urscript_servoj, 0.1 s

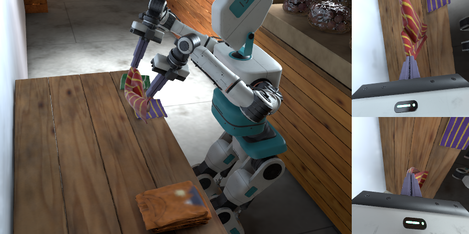R joints 116 25 -73 85 -84 97 -29, 519 -64 1140, 41 21 -89, -91 -1 -42, 2. L joints 122 48 -83 91 -71 88 -44, 517 183 1139, 40 -33 -85, -91 -1 -42, 2. Torso joints 262. Base. Camera 864 1447 1864, -29 -80 -53, -95 30 6
servoj([2.0286, 0.4383, -1.2707, 1.4814, -1.4688, 1.6978, -0.5094]) # right
rq_move(251) # right
servoj([2.1328, 0.8376, -1.4540, 1.5900, -1.2391, 1.5392, -0.7734]) # left
rq_move(251) # left
set_torso([0.262])
set_base([0.000, 0.000, 0.0000])

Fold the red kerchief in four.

rq_move(248) # right
servoj([2.1328, 0.8382, -1.4540, 1.5908, -1.2394, 1.5386, -0.7731]) # left
rq_move(249) # left
